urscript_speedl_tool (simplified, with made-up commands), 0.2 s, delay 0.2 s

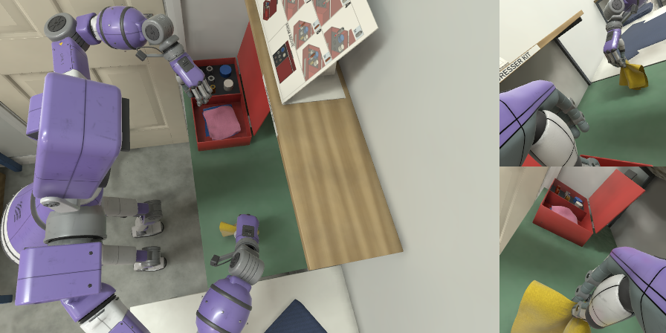R 77 971 157, 2 100 10, 13 -10 99, 0, tips 18 47 123, 23 56 126, 6 49 125, -13 47 122. L -87 841 550, 18 97 -16, -72 24 66, 35, tips 15 -22 124, 21 -72 126, 4 -72 126, -13 -73 121. Base. Camera 1113, 10 93 36, 99 -11 0

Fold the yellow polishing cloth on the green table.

right: speedl(in_tool([0.000, 0.000, 0.000, 0.00, 0.00, 0.00]), a=5)
right: rq_move(255)
right: set_thumb([0.000, 0.000, 0.000])
right: set_index([0.000, 0.000, 0.000])
right: set_middle([0.000, 0.000, 0.000])
right: set_ring([0.000, 0.000, 0.000])
left: speedl(in_tool([0.000, 0.000, 0.000, 0.00, 0.00, 0.00]), a=5)
left: rq_move(161)
left: set_thumb([0.000, 0.000, 0.000])
left: set_index([0.000, 0.000, 0.000])
left: set_middle([0.000, 0.000, 0.000])
left: set_ring([0.000, 0.000, 0.000])
set_base([0.002, 0.013, 0.09])
